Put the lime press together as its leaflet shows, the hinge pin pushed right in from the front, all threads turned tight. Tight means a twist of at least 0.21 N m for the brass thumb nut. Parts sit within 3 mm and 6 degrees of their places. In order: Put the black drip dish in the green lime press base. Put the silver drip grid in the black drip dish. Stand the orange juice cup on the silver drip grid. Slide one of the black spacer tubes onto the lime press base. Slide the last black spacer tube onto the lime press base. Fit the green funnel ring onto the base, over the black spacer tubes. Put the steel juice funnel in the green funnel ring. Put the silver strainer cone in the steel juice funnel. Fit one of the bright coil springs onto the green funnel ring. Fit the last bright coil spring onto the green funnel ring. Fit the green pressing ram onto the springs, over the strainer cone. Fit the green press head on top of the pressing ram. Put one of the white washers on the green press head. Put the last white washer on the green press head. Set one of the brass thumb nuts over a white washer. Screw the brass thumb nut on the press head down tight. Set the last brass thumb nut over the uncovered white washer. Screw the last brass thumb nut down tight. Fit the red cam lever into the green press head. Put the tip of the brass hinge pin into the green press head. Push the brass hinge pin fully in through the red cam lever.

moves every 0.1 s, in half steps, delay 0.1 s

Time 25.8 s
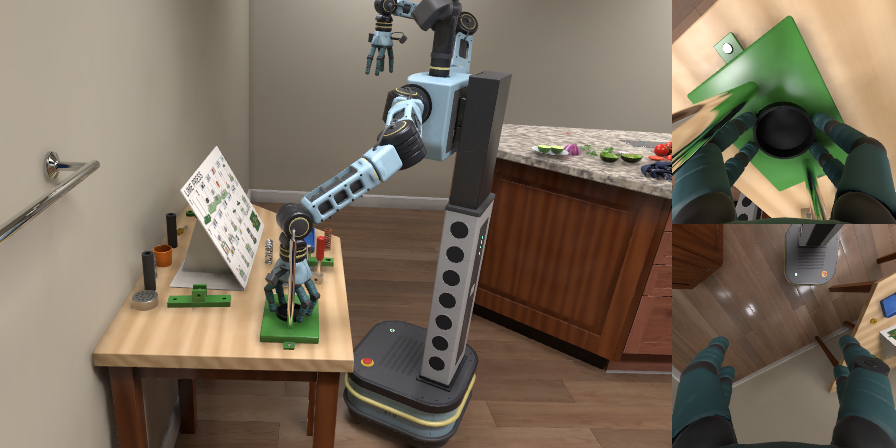C523 R544554746500600500453500412112t519434631i519566631m481566631r481434631e617515762 L483666513500600500414500552059t519538630i519463631m481462631r481538631e542572544

Li500497500r500502500
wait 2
L503484500
L503464500
L503434500
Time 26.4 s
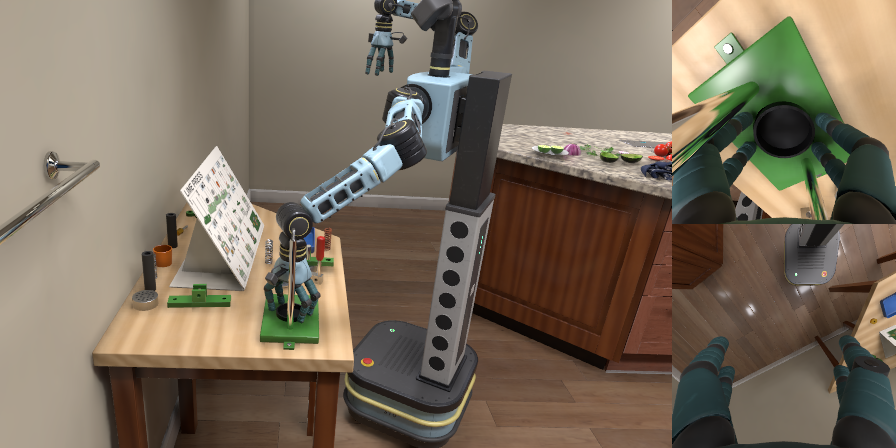C523 R544554746500600500453500412112t519434631i519566631m481566631r481434631e617515762 L483665513500600500414500552065t519540631i519460631m481460631r481540631e542572544

L501410501
L501390501e541468497
L501378501e538470497
L501372501e534472499
